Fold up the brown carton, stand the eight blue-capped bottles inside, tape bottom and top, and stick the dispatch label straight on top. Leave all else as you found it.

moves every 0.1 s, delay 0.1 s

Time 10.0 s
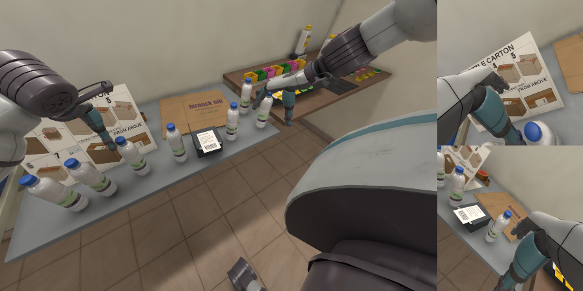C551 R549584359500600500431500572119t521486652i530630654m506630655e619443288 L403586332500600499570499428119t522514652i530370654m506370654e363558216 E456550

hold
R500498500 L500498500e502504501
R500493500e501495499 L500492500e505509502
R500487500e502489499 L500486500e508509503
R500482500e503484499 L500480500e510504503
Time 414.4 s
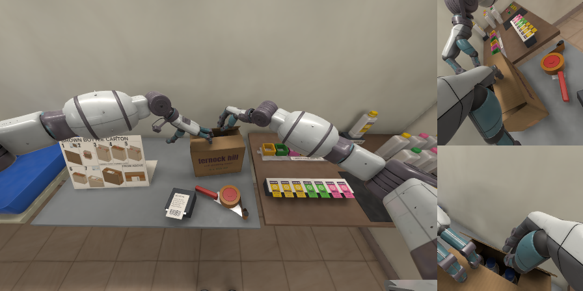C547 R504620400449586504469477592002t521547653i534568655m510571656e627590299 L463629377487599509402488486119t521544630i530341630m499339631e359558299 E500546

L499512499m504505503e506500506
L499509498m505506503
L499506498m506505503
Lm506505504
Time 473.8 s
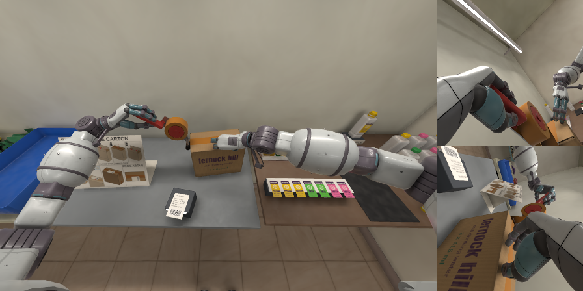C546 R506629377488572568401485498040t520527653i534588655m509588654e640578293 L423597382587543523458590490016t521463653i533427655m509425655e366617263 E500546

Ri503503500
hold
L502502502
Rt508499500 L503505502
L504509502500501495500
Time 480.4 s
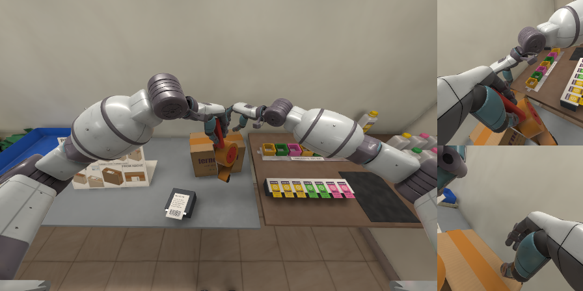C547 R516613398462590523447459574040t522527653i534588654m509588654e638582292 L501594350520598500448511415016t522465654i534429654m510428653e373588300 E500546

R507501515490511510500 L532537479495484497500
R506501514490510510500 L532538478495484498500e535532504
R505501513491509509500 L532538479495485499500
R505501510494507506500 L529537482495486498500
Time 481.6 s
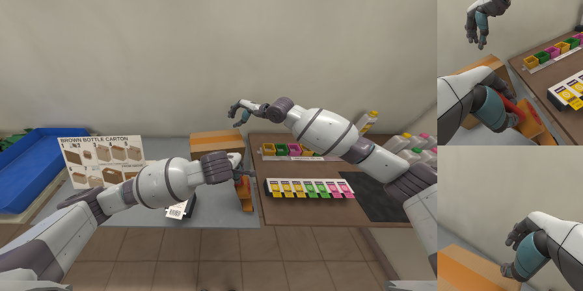C547 R519613407448584514473468591040t522527653i534588654m509588654e635587293 L519638335526597497487500401016t522465654i534429654m508428654e394618292 E500546

L468520504
L468523503e468492478
R500501500 L469526503t502471490i496519492m500514492e470491478
L471527503
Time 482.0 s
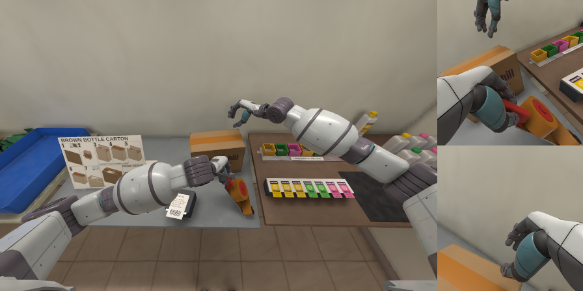C547 R519613407448584514473468591040t522527653i534588654m509588654e635587293 L506646337527596496488500401016t524464653i534427654m508427655e380616283 E500546

L473528503
L475531502t499471490
L477532503
L480532503e488498485
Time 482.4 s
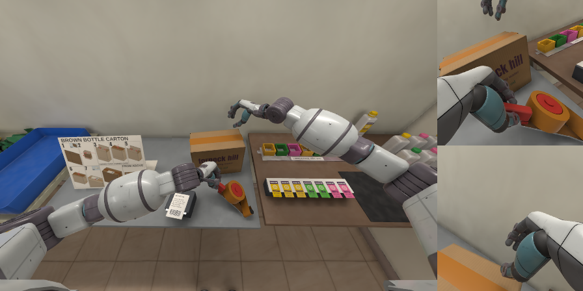C547 R519613407448584514473468591040t522527653i534588654m509588654e635587293 L494659339527596496487499401017t524464654i534428654m510426655e369613273 E500546

L483532503e491499487
L486532502e494501488
L489529501
L491526500
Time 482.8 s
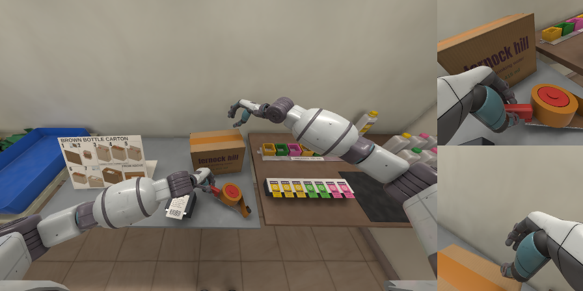C547 R519613407448584514473468591040t522527653i534588654m509588654e635587293 L487672340527596495487499401017t524464653i534428654m510425655e364613267 E500546

L493523500
L495518501t500470490i497516493m498516491
L497515501501500502500t501477494i498511496m498512494
L498510501t501492498i499503499m499504498
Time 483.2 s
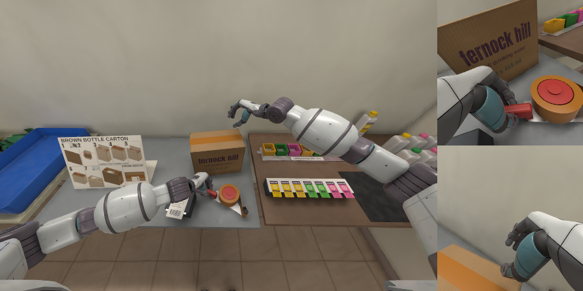C547 R519613407448584514473468591040t522527653i534588654m509588654e635587293 L484681340527596496487499401017t521466654i534431653m510426655e364614263 E500546

L499504501t501499500i500498501m500499500
Lt501499500
Lt501500500i500498500m500499500
Li500498500m500499500
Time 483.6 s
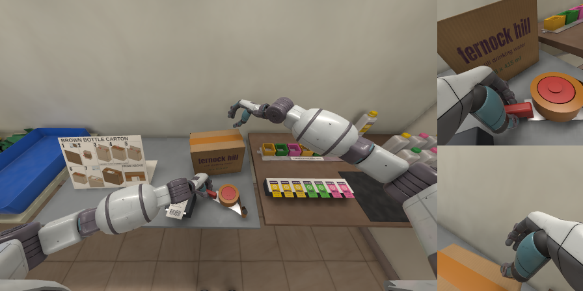C546 R519613407448584514473468591040t522527653i534588654m509588654e635587293 L484683340526596496487500401021t521468654i534429654m510424655e364615263 E500546

L500499500t501502499i500496500m500497500
L499494500t500504499i500491500m500491499
L497488501t500507499i500488501m499489499
L495481501t500508500i500486501m499489499
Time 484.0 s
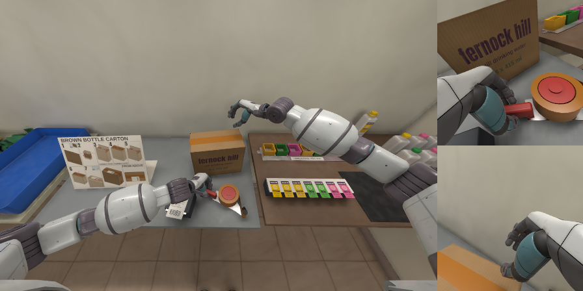C547 R519613407448584514473468591040t522527653i534588654m509588654e635587293 L484681340526597497487500401030t522471653i534422653m510417655e364615263 E500546

L493476501t500508500i500487501m499491500e490485504
L493473501t500509500i500488500m500491500
L493474501i500491500m500493500
L494481500t500503500
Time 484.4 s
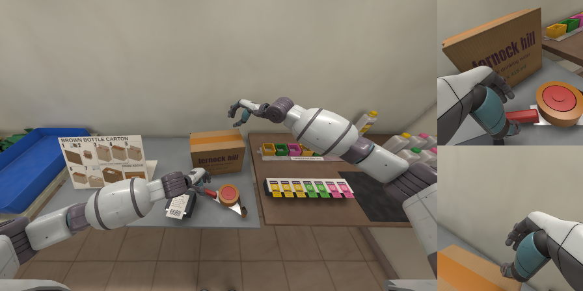C547 R519613407448584514473468591040t522527653i534588654m509588654e635587293 L481671341526597497487500401056t522481653i534405654m509405654e360610264 E500546

L497487500
hold
L499498501
hold
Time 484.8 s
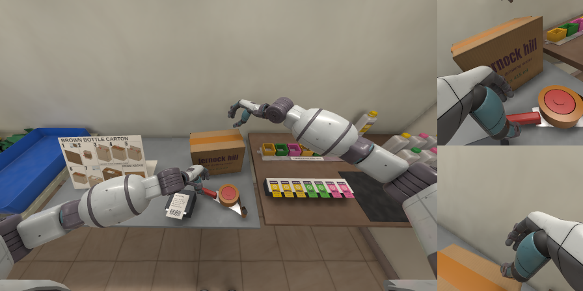C547 R519614407448584514473468591040t522527653i534588654m509588654e635587293 L480666341526597497487500401060t522483653i534402654m509402654e358607265 E500546

hold
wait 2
L500500499
L500499498
hold
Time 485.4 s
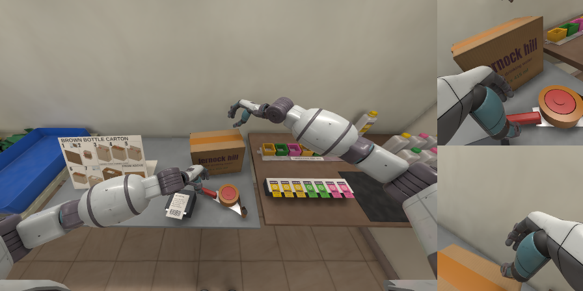C547 R519613407448584514473468591040t522527653i534588654m509588654e635587293 L479666341526597497487500401060t522483653i534402654m509402654e358607264 E500546

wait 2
Li500499500
Lt500505501i498492502m499509497
Lt499516502i494482502m498531479
Lt500525500i491476499m499540456
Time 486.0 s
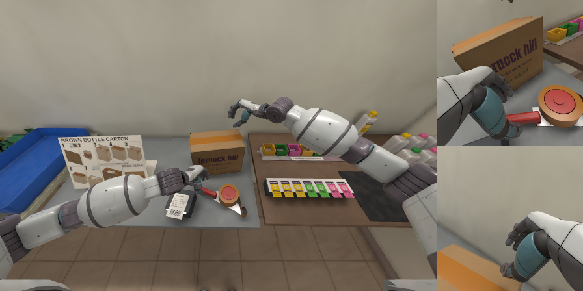C547 R519613407448584514473468591040t522527653i534588654m509588654e635587293 L479666340526597497487500401063t521486654i533396656m508409652e358607264 E500546

Lt500521498i492482497m500529449
Lt501515497i494487497m501509468
Lm501503487
Li498497499m501501493
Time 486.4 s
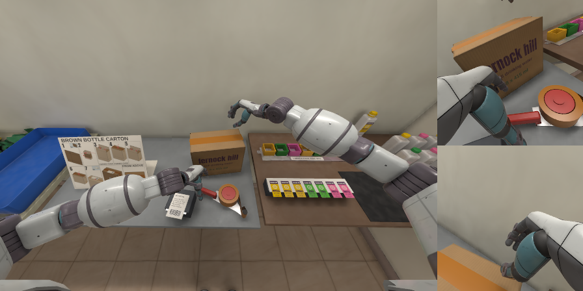C547 R519613407448584514473468591040t522527653i534588654m509588654e635587293 L479666340526597497487500401084t522512652i523372653m508444599e358607264 E500546

hold
Lm500500497
hold
hold
Le497491507
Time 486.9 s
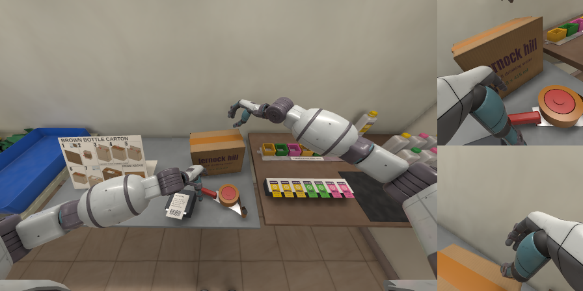C547 R519613407448584514473468591040t522527653i534588654m509588654e635587293 L479666340526597497487500401086t522514652i522371653m509446593e358607264 E500546

Le494483514
Le494480516
Le495481515
Le496480515
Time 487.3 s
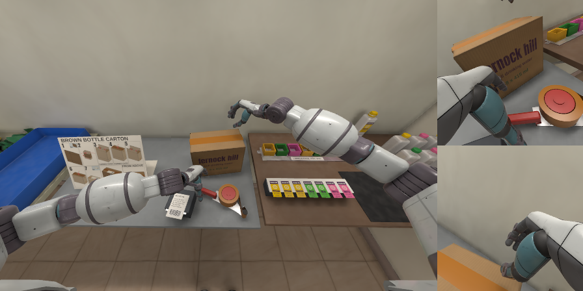C547 R519614407448584514473468591040t522527653i534588654m509588654e635587293 L479666340526597497487500401086t522514652i522371653m509446593e356601269 E500546

Le497480515
Le497481515
Le498481515
Le499481515
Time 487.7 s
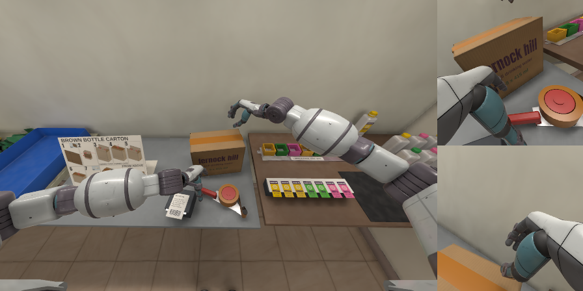C547 R519613407448584514473468591040t522527653i534588654m509588654e635587293 L479666340526597497487500401086t522514652i522371653m509446593e355593275 E500546

Le499480514
Le500481514
Le501481515
Le501481515
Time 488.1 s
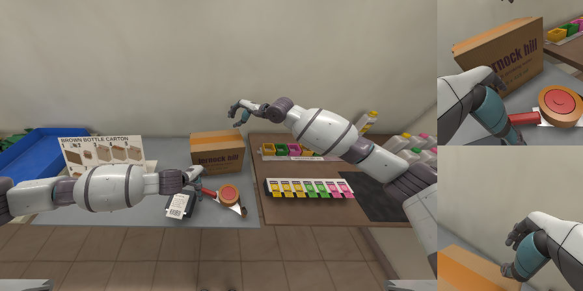C547 R519613407448584514473468591040t522527653i534588654m509588654e635587293 L479666340526597497487500401086t522514652i522371653m509446593e355585281 E500546

Le502481514
Le502481514
Le502485511
hold
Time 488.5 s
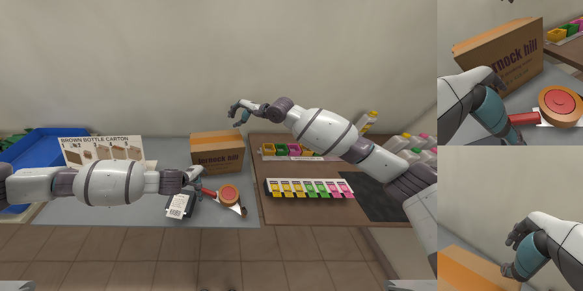C547 R519613407448584514473468591040t522527653i534588654m509588654e635587293 L479666340526597497487500401086t522514652i522371653m509446593e355577287 E500546

hold
hold
hold
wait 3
L499498496499502502500t500498501i500509502
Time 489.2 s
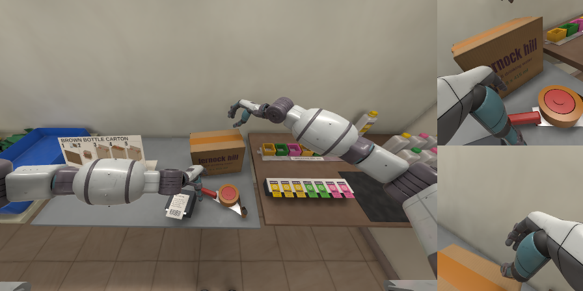C547 R519613407448584514473468591040t522527653i534588654m509588654e635587293 L479666340526597497487500401086t522514652i522371653m509446593e356575289 E500546

L499495491498504504500t500494502i500512502
L499491485498507506500t500491501i500513501
L499487479497509509500t500490501i500511500
L498484475496511511500t499490500i500510500
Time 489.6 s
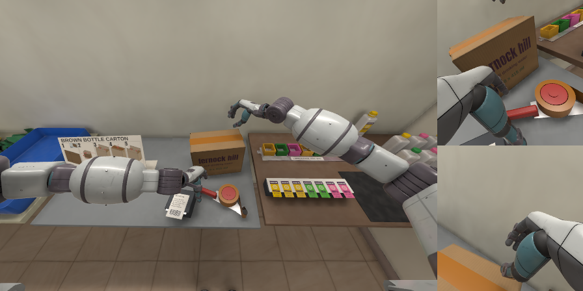C547 R519613407448584514473468591040t522527653i534588654m509588654e635587293 L479663335519598493480496402070t522506654i522385655m509446593e356573289 E500546

L498483472495512512500t499490500i500510500e505477515
L498483471495513513500t500490500i500510500
L499483471494513514500t500490500i500510500
L499484471494513513500t500490500i500510500
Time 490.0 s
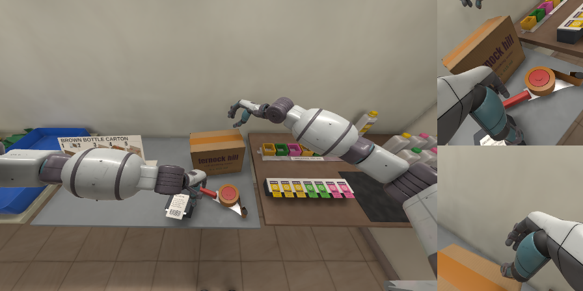C547 R519613407448584514473468591040t522527653i534588654m509588654e635587293 L477656323499599485465486408051t521494654i522398655m509446593e357564294 E500546

L499485472494513513500t500490500i500511500e514481520
L499486474495513513500t500490500i501511500e518481522
L499487476495513513500t500490500i501511500e521483524
L499489476494513514500t500490500i501505500e522485524
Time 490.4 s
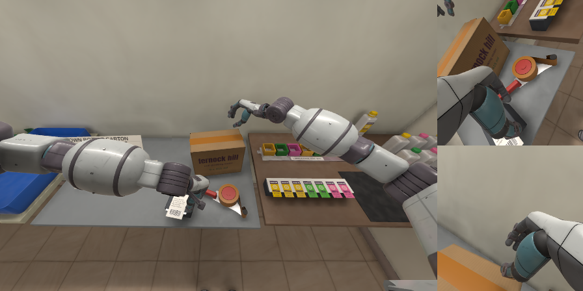C547 R519613407448584514473468591040t522527653i534588654m509588654e635587293 L475650311478596480452472417032t521481654i522412655m509446593e362557302 E500546

L499490476494513514500t500490500i500505500e525487524
L499488478495513513500t500489500i500504500e527486524
L499490477495513513500t500498499e528488524
L498491477494513513500t501489497i502513497m500500497e531490524
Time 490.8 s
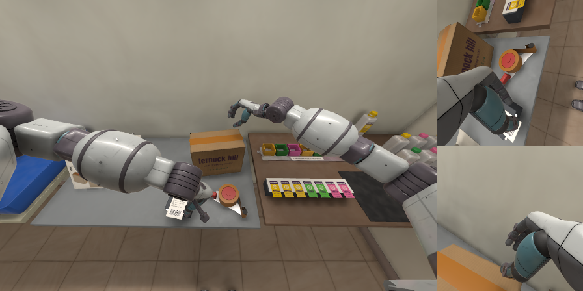C547 R519614407448584514473468591040t522527653i534588654m509588654e635586293 L474645301456588480444456430016t521469654i523418655m509446593e372551312 E500546

L499491480495513513500t500498500i500501500m499500500e533489523
L499495481495513513500t500498501m500500501e535492523
L499495484495513514500t500500501i500499500m500500501
L498498485495512514500t500499500i500498500
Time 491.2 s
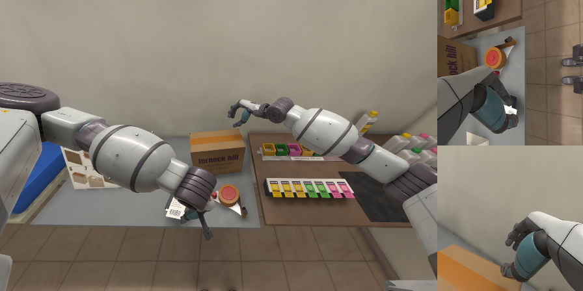C547 R519613407448584514473468591041t522527653i534588654m509588654e635587293 L472641292437576485441441445011t522465653i523421655m508446593e385547321 E500546

L498499486495512513500
L498499487495513513500
L498499487495513513500
L498500486495512513500
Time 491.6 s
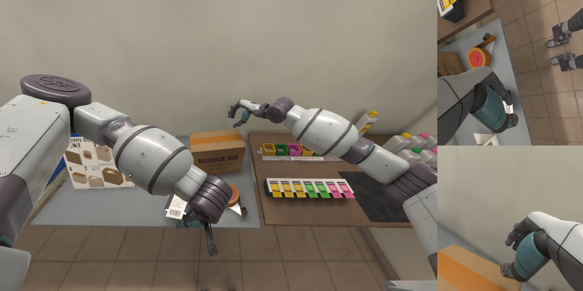C547 R519613407448584514473468591041t522527653i534588654m509588654e635587293 L470640287422562493445426461011t522464653i524420654m508446593e400546329 E500546

L498500486495512512500
L498500486495513512500
L497502487495513513500
L497505490495512513500
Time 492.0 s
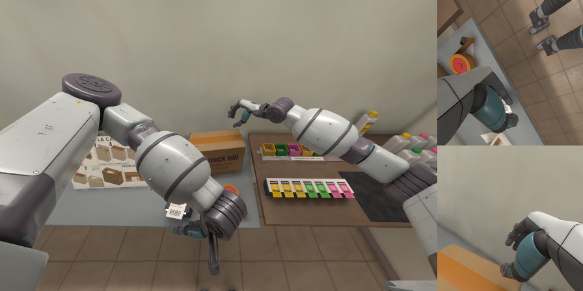C547 R519613407448584514473468591040t522527653i534588654m509588654e635587293 L468639281411546505454414477011t522464653i524420654m508446593e416548334 E500546

L497509494495512513500
L496514501495512512500
L496520507495513512500e530510502
L496525513496513512500e529510501
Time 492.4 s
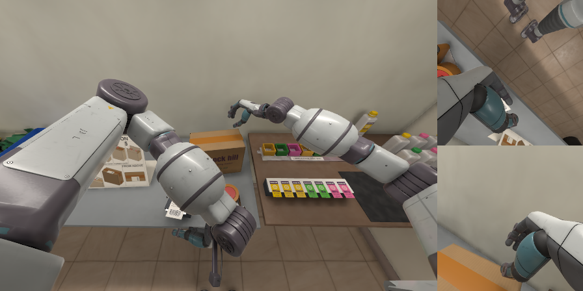C547 R519613407448584514473468591040t522527653i534588654m509588654e635587293 L466643281407530519468406491011t522464653i524420654m508446593e431552337 E500546

L497528518496512512500e526512500
L497529521496511511500
L496527520496511510500
L497521516497508507500
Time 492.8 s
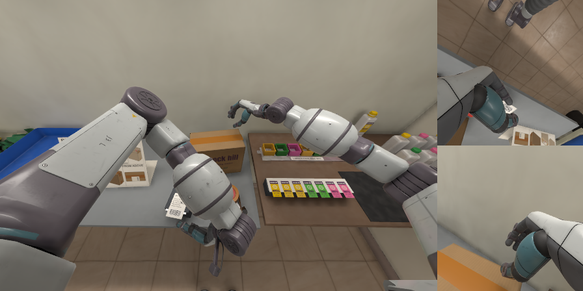C547 R519614407448584514473468591041t522527653i534588654m509588654e635587293 L465655289407514535485401501011t522464653i524420654m508446593e442558337 E500546

L498514511498505504500
L499506505
hold
L500500500
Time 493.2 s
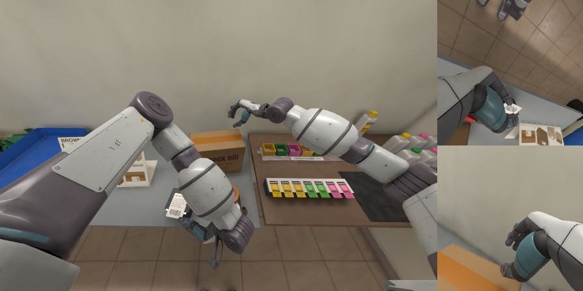C547 R519613407448584514473468591041t522527653i534588654m509588654e635587293 L464660294409510540491400504011t522464653i524420654m508446593e446561337 E500546

hold
L500501500
L500505500500501500500e497507499
L499510500e492515497
L498518501e488524495
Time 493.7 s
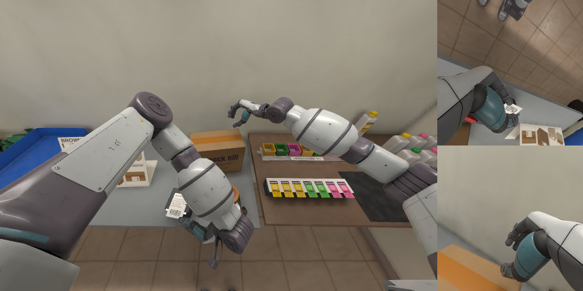C547 R519613407448584514473468591041t522527653i534588654m509588654e635587293 L464660294409510541491401504011t522464653i524420654m508446593e446562337 E500546

L496523503500501500500e489524495
L494523506e485523494
L493518510e479519494
L492511512e481508496
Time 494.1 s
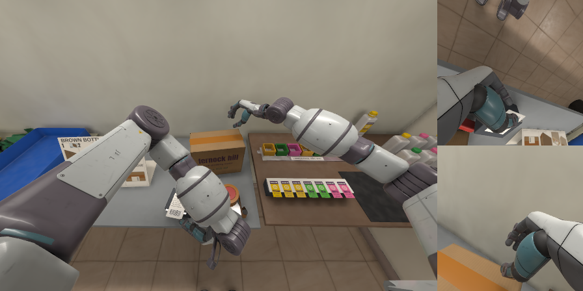C547 R519614407448584514473468591040t522527653i534588654m509588654e635587293 L463669295410510542491400504011t522464653i524420654m508446593e440572334 E500546

L491505513e486499499
L493501513e487496500
L493501511t500499500e485500498
L495500508t500495500i500503500e489500499
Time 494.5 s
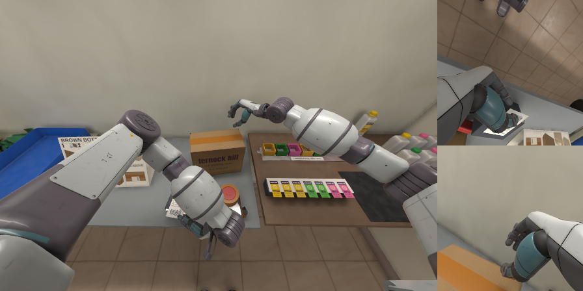C547 R519613407448584514473468591041t522527653i534588654m509588654e635587293 L459672300410510542491401504011t522464653i524420654m508446593e433574333 E500546

L497499505e495498500
Lt499496500
Lt499496500i500503500
Lt499496500i500503501
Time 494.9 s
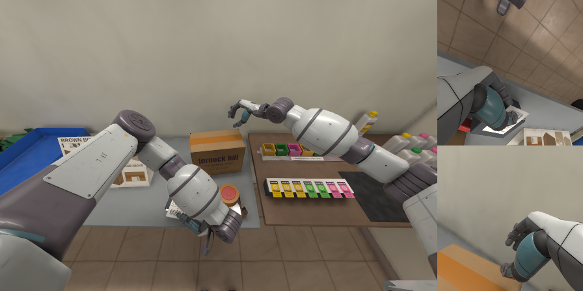C547 R519613407448584514473468591041t522527653i534588654m509588654e635587293 L458672303410510542491401504005t522460653i524423654m508446592e430573333 E500546

Lt500496500i500503501
Lt500496500i500505500
Lt500496500i501506500
Lt500496500i501506500
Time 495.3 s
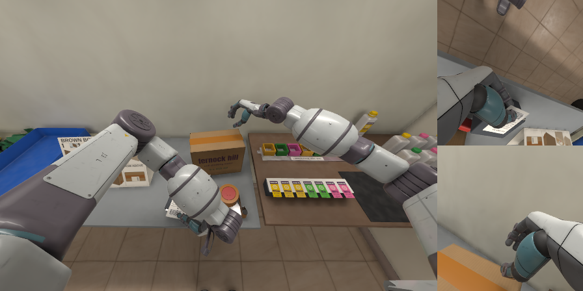C547 R519613407448584514473468591041t522527653i534588654m509588654e635587293 L458672303410510542491401504000t521455653i524427655m508446592e430573333 E500546

Lt500496500i501506500
Lt500499500i500504500
Lt501492497i502510496m500500499
Lt502480492i503520491m500500496
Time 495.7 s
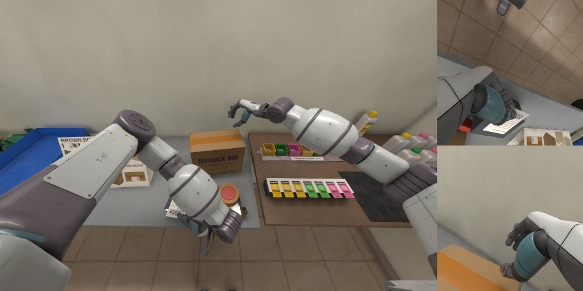C547 R519613407448584514473468591041t522527653i534588654m509588654e635587293 L458672302410510542491401504000t521452654i525433656m508446592e430573333 E500546

Lt504469487i506528486
Lt504469487m500500496
Lm500500496
Lm500500496
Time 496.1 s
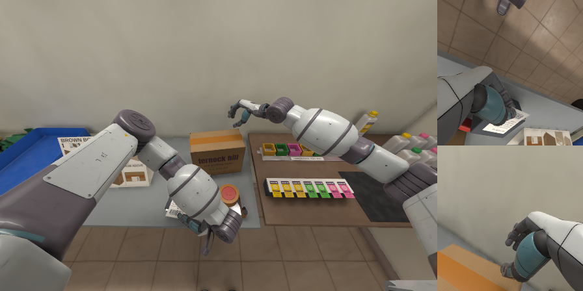C547 R519613407448584514473468591041t522527653i534588654m509588654e635587293 L458672303410510542491401504000t521450653i525436655m508446588e430573333 E500546

Lm500500496
Lm500500496
L501499499
L501497499m501500496
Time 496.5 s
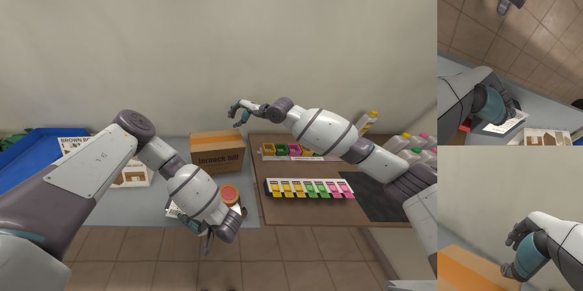C547 R519613407448584514473468591041t522527653i534588654m509588654e635587293 L458672303410510542491401504000t521450653i525436655m508445583e430573333 E500546

L501494498
L502490496t504472488m500499498
L504487494
L504484495
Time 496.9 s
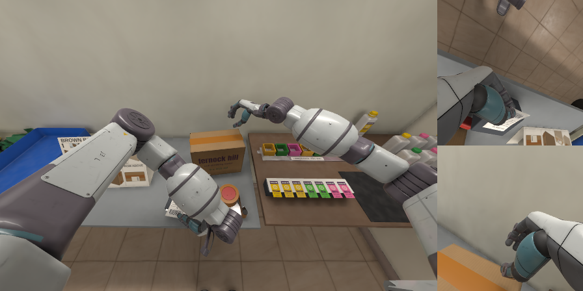C547 R519613407448584514473468591040t522527653i534588654m509588654e635587293 L458669302410510542491401505000t521449652i525436655m509445579e430572333 E500546

L504481494
L504478493
L505476492
L505475492
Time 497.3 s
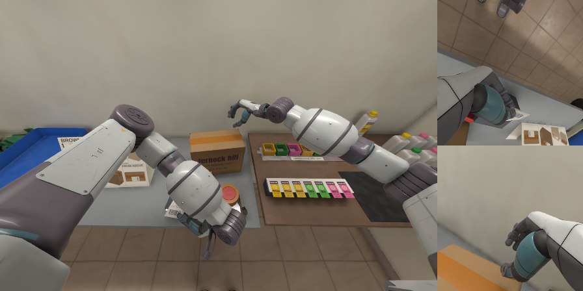C547 R519613407448584514473468591040t522527653i534588654m509588654e635587293 L460661299410511542490401505000t521449652i525436655m509445579e430569334 E500546

L504479493
L503486496
L501493498
hold
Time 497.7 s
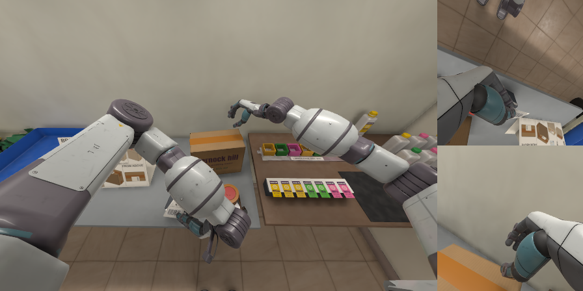C547 R519613407448584514473468591041t522527653i534588654m509588654e635587293 L462653296410511542490401505000t521449652i525436655m509445579e430566335 E500546

hold
hold
L501495505499502500500
L503489511499505499500
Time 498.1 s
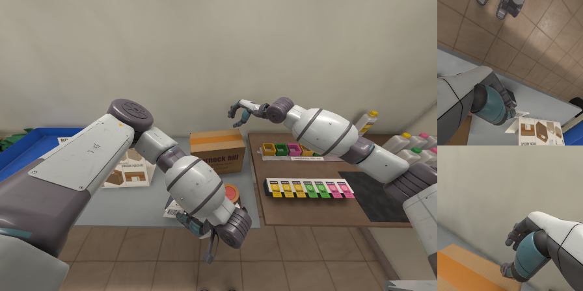C547 R519613407448584514473468591041t522527653i534588654m509588654e635587293 L462652296410510542491401504000t521449652i525436655m509445579e431565335 E500546

L505480519498509497500
L506473526496513496500e491458505
L507466533495515496500e486448503
L507463536495516495500e480446500
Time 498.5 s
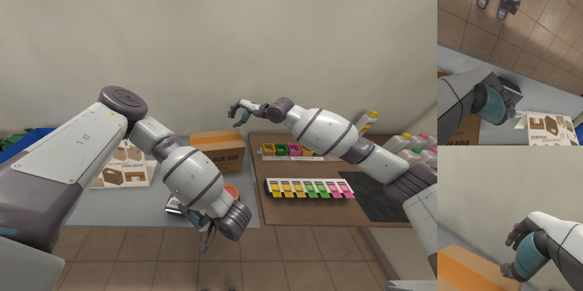C547 R519613407448584514473468591040t522527653i534588654m509588654e635587293 L464644304416515553488401509000t521449652i525436655m509445579e429554336 E500546

L507462537495516495500e475446496
L507462537495517495500
L508461538495517495500
L507464538495517496500t506473488
